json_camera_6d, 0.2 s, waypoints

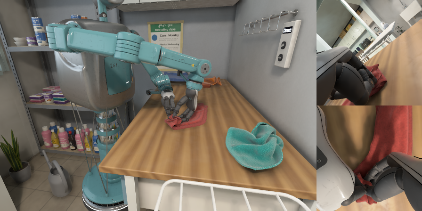R 72 47 686, -74 67 -8, 56 67 49, 2, tips 14 42 122, 20 58 124, 4 60 123. L 50 48 709, 12 98 -19, -16 20 97, 0, tips 21 -44 80, 18 -45 124, 7 -43 73. Base. Camera 1163, -2 -93 -36
{"right": {"position": [0.072, 0.047, 0.686], "rotation": [-0.379, -0.320, 0.868, 0.558, 0.670, 0.490], "gripper": 0.002, "thumb": [0.014, 0.042, 0.122], "index": [0.020, 0.058, 0.124], "middle": [0.004, 0.060, 0.123]}, "left": {"position": [0.050, 0.048, 0.709], "rotation": [-0.980, 0.084, -0.180, -0.160, 0.203, 0.966], "gripper": 0.000, "thumb": [0.021, -0.044, 0.080], "index": [0.018, -0.045, 0.124], "middle": [0.007, -0.043, 0.073]}, "base": [0.000, 0.000, 0.000]}

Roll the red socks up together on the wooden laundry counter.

{"right": {"position": [0.084, 0.043, 0.689], "rotation": [-0.380, -0.319, 0.868, 0.566, 0.662, 0.491], "gripper": 0.046, "thumb": [0.015, 0.013, 0.125], "index": [0.021, 0.081, 0.126], "middle": [0.004, 0.078, 0.125]}, "left": {"position": [0.052, 0.048, 0.709], "rotation": [-0.981, 0.084, -0.175, -0.156, 0.194, 0.969], "gripper": 0.000, "thumb": [0.021, -0.045, 0.080], "index": [0.017, -0.047, 0.124], "middle": [0.006, -0.043, 0.075]}, "base": [0.000, -0.001, 0.000]}
